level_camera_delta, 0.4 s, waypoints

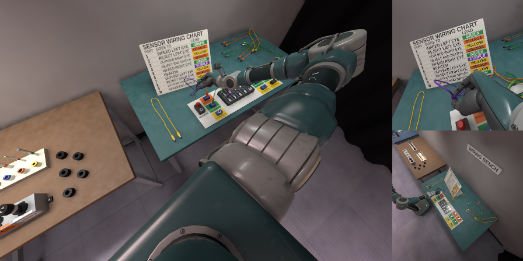R 12 561 553, -77 64 -8, -3 9 100, 2, tips 13 34 124, 17 58 126, 7 45 63, -10 43 56, -22 42 51. Base. Head -44 64. Camera 719, 0 90 44, 100 0 0

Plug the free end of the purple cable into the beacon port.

R493497471508505496498t503513496i501488496m500500500r500500500l501500500 B500500500 E500500
